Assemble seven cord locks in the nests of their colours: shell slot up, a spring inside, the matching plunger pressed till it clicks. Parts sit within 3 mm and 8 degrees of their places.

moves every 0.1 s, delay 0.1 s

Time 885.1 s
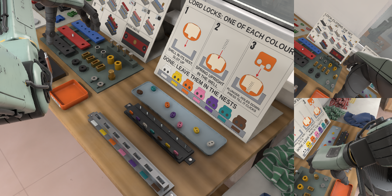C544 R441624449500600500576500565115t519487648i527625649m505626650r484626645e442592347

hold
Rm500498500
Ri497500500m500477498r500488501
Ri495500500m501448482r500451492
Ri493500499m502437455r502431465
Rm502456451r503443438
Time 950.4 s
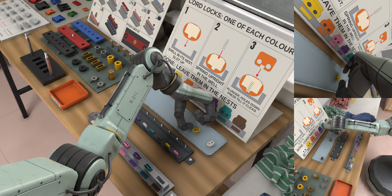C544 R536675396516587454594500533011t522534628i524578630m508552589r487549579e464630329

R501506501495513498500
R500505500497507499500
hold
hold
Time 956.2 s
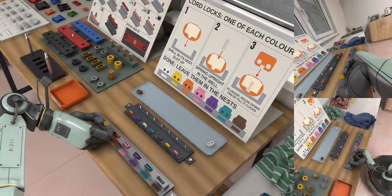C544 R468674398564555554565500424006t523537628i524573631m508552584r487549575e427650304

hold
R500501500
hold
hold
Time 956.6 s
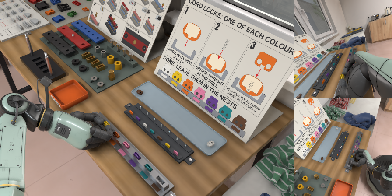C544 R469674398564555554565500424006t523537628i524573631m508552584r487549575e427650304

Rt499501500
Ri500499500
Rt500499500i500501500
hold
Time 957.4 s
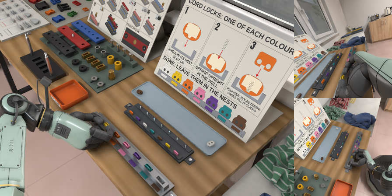C544 R469674398564555554565500424009t523535628i524575631m508552584r487549575e427650304

hold
R501489500t500498500i500502500
R504479500499497501500
R512482498497488503500t500500501i500503500m500500502r500500502
R522490495495480505500i499502500m500500504r500500504
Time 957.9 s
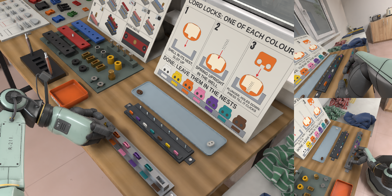C544 R470668398560557556568500427012t523533628i524576631m508552584r487549575e427650304

R528495494493475505500m500500504
R530499494492472505500m499500503r500500503
R530501494492472504500
R528500495493474503500m500501501
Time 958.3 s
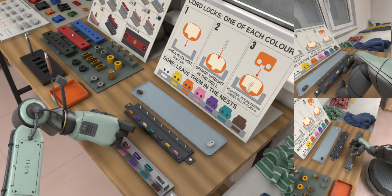C544 R481668396531568566591500458012t523534629i523578631m508552588r487548579e434656288

R526500496493475502500
R525500497493476501500
R525501497493477500500m500500501
R524500497493477500500
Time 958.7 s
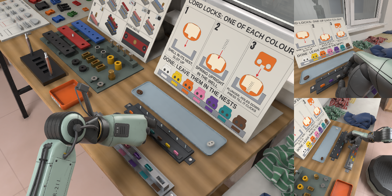C544 R491668394504576564600500494012t523534629i523578631m508553589r487549579e438657278

R524500497492477499500
R524500498493477498500
R524501499493477498500
R525501498492476497500
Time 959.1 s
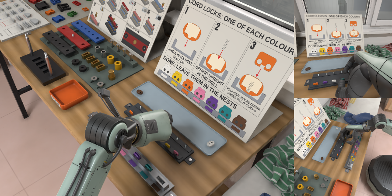C544 R499668393486583555597500525012t523534629i523578631m508552590r487549579e442657280

R525501498492476496500
R525501498493475495500
R526500498493474495500
R527500498493472493500
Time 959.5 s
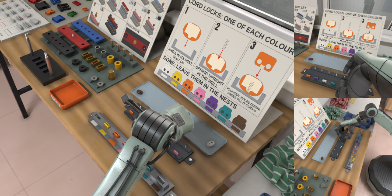C544 R511669391473590534578500563012t523534629i523578631m508552590r487549579e453654287

R528501498493470492500
R528502498494469491500
R528501498495469490500
R527501497496470490500
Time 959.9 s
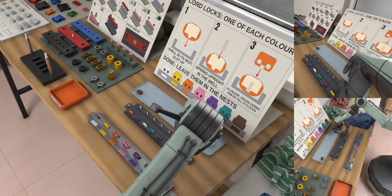C544 R523670389473596512542500591012t523534629i523578631m508552590r487549579e468647297

R527501497498470490500
R527502496499470489500
R527502496500470489500
R526502496501470489500
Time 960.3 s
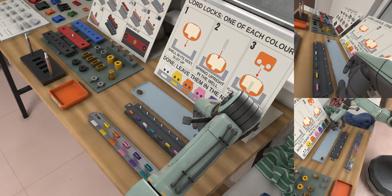C544 R535672387487599500497500600012t523534629i523578631m508552590r487549579e483637304

R525504495502471490500
R518510496502479493500
R509515498501490496500
R502512500
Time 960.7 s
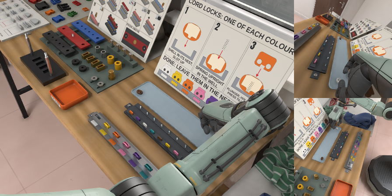C544 R545675385499600499461500592012t523534629i523578631m508552590r487549579e494627308

R500504500
hold
R500500500500500500500
hold
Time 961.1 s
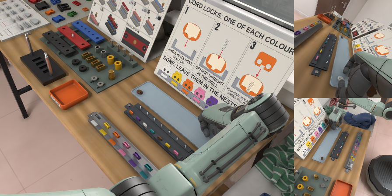C544 R545677385500600499461500592012t523534629i523578631m508552590r487549579e494627308

hold
R500502500
R500506500
R500508500
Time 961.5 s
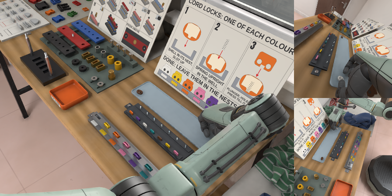C544 R545678386500600500460500592012t523534629i523578631m508552590r487549579e494627309

R500507500
R500504500
hold
Rt499501500
hold
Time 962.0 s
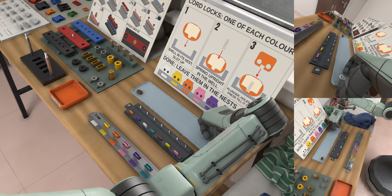C544 R545680385500600499460500592011t522535629i523578631m508552590r487549579e494627308

Ri500499500
Rt500504500i501495500
Rt500504500
Ri500495500
Rt500502500i500495500
Ri500495500
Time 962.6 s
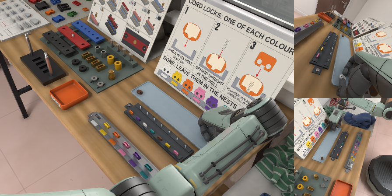C544 R545680385500600499460500592005t522538629i524573631m508552590r487549579e494627308

Rt500502500i501495500
Rt500499499i500498499
Rt500500498i500498498m500500497r500500498
Rm500499496r500500496
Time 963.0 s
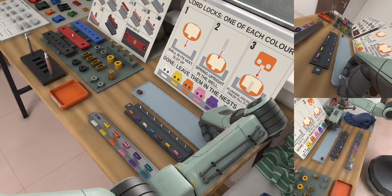C544 R545680385500600499460500592003t522539629i524569631m508552590r487549579e494627308

Rt500503499i500497499m500500496
Rm500500496r500500497
Rr500501498
Rt501502500m500500498
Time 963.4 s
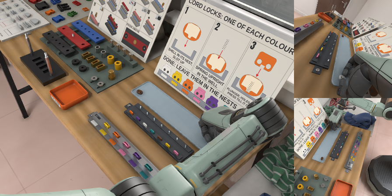C544 R545680385500600499460500592002t522539628i524568631m508552585r487549575e494627308

R500498500500505500500r500501499
R500495500500513500500
R499496499500522500500
R499498499500529499500
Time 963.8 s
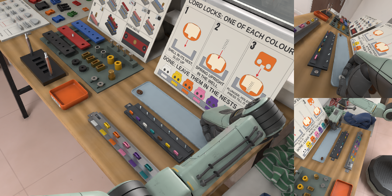C544 R546679385500600499469500595002t523539628i524568631m508552583r487550574e492630307

R499500499500533499500
R499500500500534500500
R500500499500534500500
R500500499500534499500
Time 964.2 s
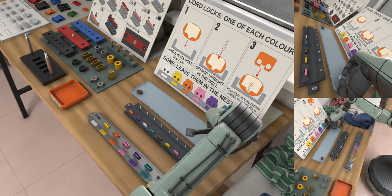C544 R545679385499600500517501599001t523539628i525568630m508552583r487550574e480640302

R500501499500534499500
R499501500500534499500
R499500500500533499500
R500500500499533499500
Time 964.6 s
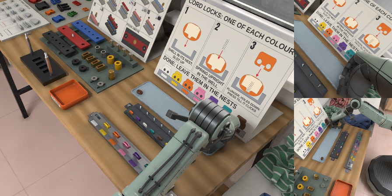C544 R545679385499600500563500577001t523539628i525568630m508552583r487550574e471645300

R500500499499534499500
R500500499499534500500
R500500500499534500500
R500500500499534499500
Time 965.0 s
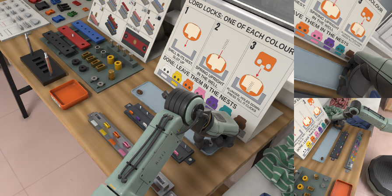C544 R545679384499600501593500536001t523539628i525568630m508552583r487550574e467645304

R500502499499529499500
R500504500499521500500
R499504500499512500500
R500501500499505500500
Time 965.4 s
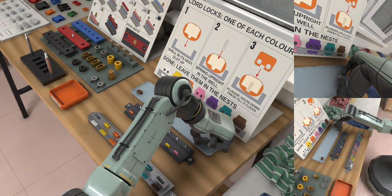C544 R545680384500600501600500494001t523539628i525568630m508552583r487550574e467641311

hold
R500501500
hold
hold
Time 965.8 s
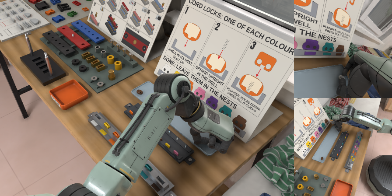C544 R545680384500600500599500490001t523539628i525568630m508552583r487550574e467640313

Ri500499500
Rt500501500i500499500
Rt500499500i500501500
hold
Rt500498500i500502500
Rt500498500
Rt500495500i499504500
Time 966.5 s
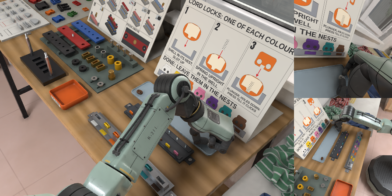C544 R545680384500600500599500490003t523538628i525569631m508552583r487550574e467640313

Rt500494501i499509500m500500503r500499503
Rt500497501r500499504
Rm500500505r500499504
Rt500502500r500500503
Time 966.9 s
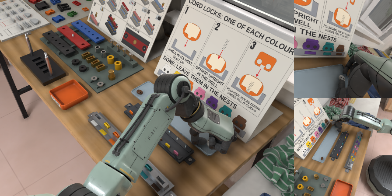C544 R545680384500600500599500490013t522533629i524578631m508552586r487549577e467640313

Rm500500503
hold
hold
R500493500498495500500
R500487501496488500500
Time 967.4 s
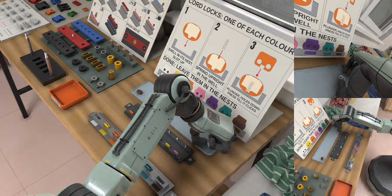C544 R545680384500600500600500491011t522535629i524578631m508552589r487549579e467640313

R501490502493479500500
R501496502490472499500
R500499502490469498500
R499499503490468497500
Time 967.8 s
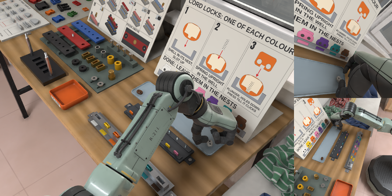C544 R545676384503599488597500526011t522535629i524578631m508552589r487549579e468641312

R499499502491468495500
R499499501491468494500
R498499500492468493500
R498499501493468492500
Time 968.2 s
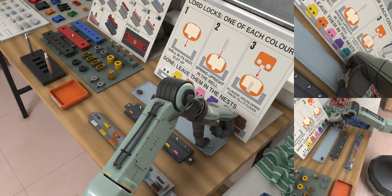C544 R546676385520596478573501568011t522535629i524578631m508552589r487549579e467643308

R498500500494469491500
R499500499496469491500
R499500499497469490500
R499500499498470490500
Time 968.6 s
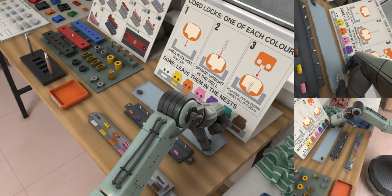C544 R546675385542590485533500594011t522535629i524578631m508552589r487549579e464647301

R500504498498475492500
R500506498499482494500
R500506499500491497500
hold
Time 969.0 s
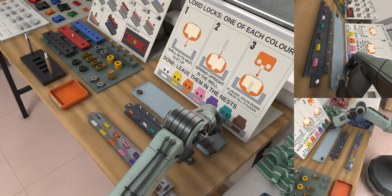C544 R546676385555584499500500600011t522535629i524578631m508552589r487549579e463650295

hold
hold
R499503500500499500500
R499506501500498500500
R499508501500498501500
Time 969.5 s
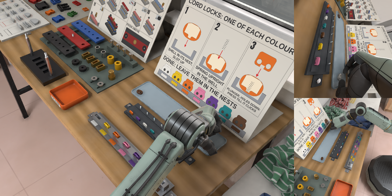C544 R546678386555584501499500600011t522535629i524578631m508552589r487549579e463650294

R499507501
R500504500
hold
hold
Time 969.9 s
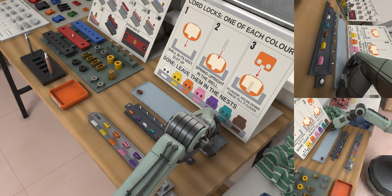C544 R546680386554584502497500600011t522535629i524578630m508552589r487549579e463650294

Rt500501500i500498500
Rt500504500i500495500
hold
Rt500503500i501495501
R500501500t500502500i501495501
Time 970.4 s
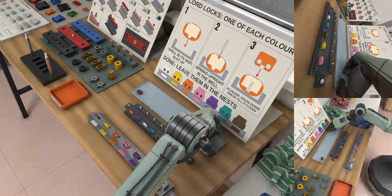C544 R546680386554584502497500600006t522538629i524575630m508552589r487549579e463650294

Rt500499499i500499499m500500499
Rm500500497r500500498
Rt500502499i500498499r500500497
Rm500500497r500500496
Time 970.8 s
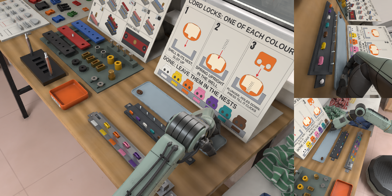C544 R546680386554584502497500600007t522537628i524573630m508552587r487549578e463650294

R500499500m500500497
R499492500500501500500
R497484501500503502500
R488484505500511507500
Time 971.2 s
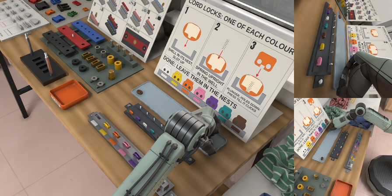C544 R545677386553584501499500600006t522537629i524573631m508552584r487549575e463650294

R479489508501520512500
R473492510502524515500
R471494510504526516500
R470495509506528516500
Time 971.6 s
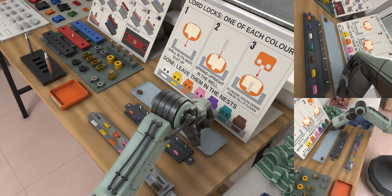C544 R535673389535593490528500596006t522537629i524573631m508552584r487549575e462648299

R470495509508528516500
R469495508510528515500
R469496507511529515500
R469497506512528513500
